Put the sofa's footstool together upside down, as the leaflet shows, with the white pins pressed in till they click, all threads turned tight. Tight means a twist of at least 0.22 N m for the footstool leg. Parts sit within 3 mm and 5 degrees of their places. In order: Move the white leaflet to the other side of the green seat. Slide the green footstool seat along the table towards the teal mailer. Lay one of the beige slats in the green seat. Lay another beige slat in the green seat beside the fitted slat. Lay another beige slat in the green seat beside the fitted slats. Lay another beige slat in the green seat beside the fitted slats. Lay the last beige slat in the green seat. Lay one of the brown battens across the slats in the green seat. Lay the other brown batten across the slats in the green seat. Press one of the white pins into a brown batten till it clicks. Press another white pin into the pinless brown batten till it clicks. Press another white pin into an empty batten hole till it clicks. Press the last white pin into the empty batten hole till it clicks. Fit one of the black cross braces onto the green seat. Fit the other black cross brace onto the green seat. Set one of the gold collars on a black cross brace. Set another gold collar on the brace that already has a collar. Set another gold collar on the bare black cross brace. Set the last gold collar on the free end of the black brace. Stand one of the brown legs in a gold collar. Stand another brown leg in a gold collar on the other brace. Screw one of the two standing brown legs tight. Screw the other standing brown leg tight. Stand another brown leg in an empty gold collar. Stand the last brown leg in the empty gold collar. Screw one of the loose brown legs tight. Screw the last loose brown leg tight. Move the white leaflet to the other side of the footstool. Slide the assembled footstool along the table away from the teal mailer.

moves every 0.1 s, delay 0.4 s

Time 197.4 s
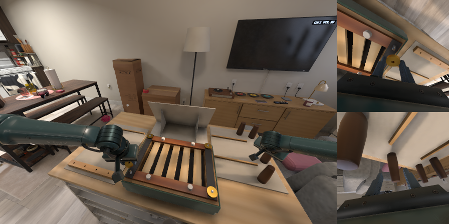C531 R634622346556576533448501585056e629543268 L461610325499595530400500497037e393533289

L500500500
hold
hold
L500501494
L499502489499500500500
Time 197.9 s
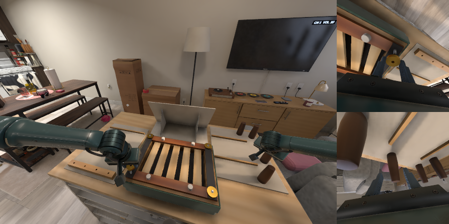C531 R634622346556576533448502585056e630543268 L462613325499595530400500497037e395535290

L499505491
L499508496
L500509499
L500508500
L500505500
